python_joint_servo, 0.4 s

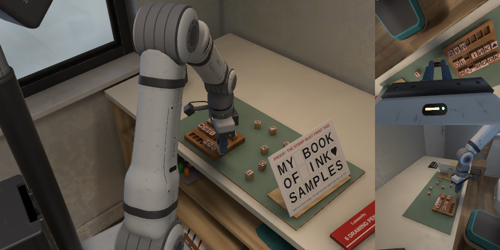R joints -37 21 119 0 40 57, 412 269 82, 0 0 -100, 34 94 0, 18. Torso joints 434. Camera -80 -481 876, 36 70 -62, 86 -51 -8
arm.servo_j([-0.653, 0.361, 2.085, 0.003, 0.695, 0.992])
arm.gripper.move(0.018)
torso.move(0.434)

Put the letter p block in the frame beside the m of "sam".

arm.servo_j([-0.722, 0.403, 2.016, -0.002, 0.723, 0.311])
arm.gripper.move(0.000)
